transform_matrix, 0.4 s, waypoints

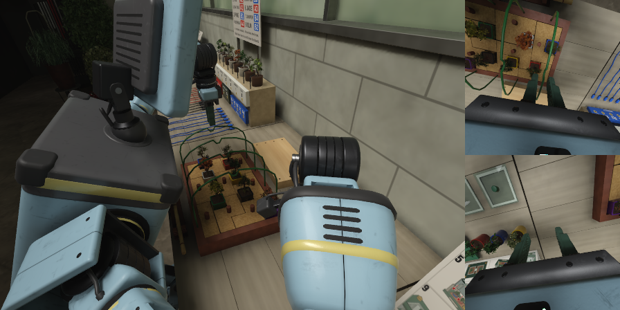R 413 -299 191, 0 0 -100, 2 100 0, 51. L 356 232 241, 0 -1 -100, 1 100 -1, 19. Base. Camera 224 -518 601, 21 80 -56, 95 -30 -8
right matrix: -1.000 0.016 0.001 0.413 0.016 1.000 -0.003 -0.299 -0.001 -0.003 -1.000 0.191; gripper: 0.051
left matrix: -1.000 0.014 -0.002 0.356 0.014 1.000 -0.005 0.232 0.002 -0.005 -1.000 0.241; gripper: 0.019
base: 0.000 0.000 0.000

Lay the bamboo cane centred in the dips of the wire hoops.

right matrix: -1.000 0.016 0.002 0.413 0.016 1.000 -0.003 -0.299 -0.002 -0.002 -1.000 0.191
left matrix: -1.000 0.015 -0.002 0.355 0.015 1.000 -0.004 0.232 0.002 -0.004 -1.000 0.241
base: -0.005 0.000 0.000
